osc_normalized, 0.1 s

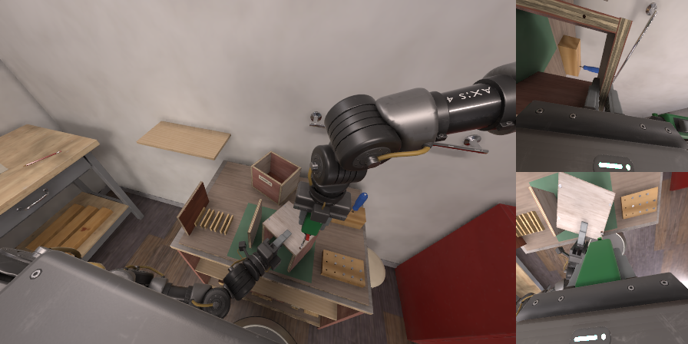R 398 -34 365, 0 0 -100, 1 -100 0, 42. L 432 18 184, 87 -50 0, 0 0 100, 11. Base. Camera 126 25 805, 66 21 -73, 30 -95 0

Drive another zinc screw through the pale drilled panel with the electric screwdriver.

[0.002, -0.003, -0.027, 0.000, 0.000, 0.000, 0.42, 0.000, 0.000, 0.000, 0.000, 0.000, 0.000, 1.00, 0.000, 0.000, 0.000]
